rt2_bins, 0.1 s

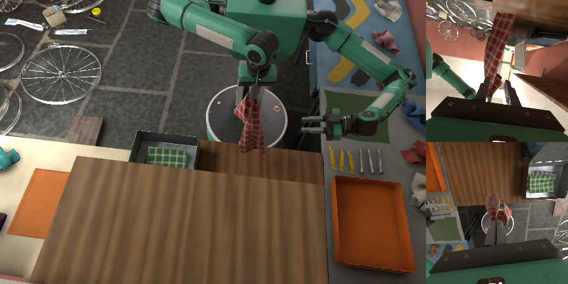R 552 -22 481, 0 0 -100, 13 -99 0, 2. L 553 184 335, 1 -98 -21, 100 1 1, 34. Base. Camera 1161 -70 1277, -46 -7 -88, -13 99 -1

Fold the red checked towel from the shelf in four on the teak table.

0 128 128 126 129 128 148 255 128 126 129 127 128 129 177 128 128 128
